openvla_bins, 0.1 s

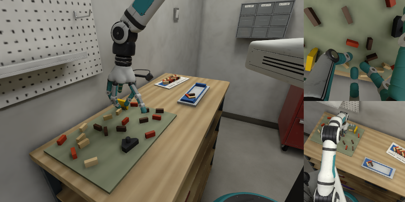R -118 9 635, -11 93 36, -85 10 -52, 23, tips 0 -19 147, 112 -36 129, 12 16 146, -11 15 146, -111 -36 131. Base. Camera 1207, -3 -89 -45

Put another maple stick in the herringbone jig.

110 135 117 127 143 138 36 128 128 128 128 128 128 128 128 128 128 128 128 128 128 128 128 128 128
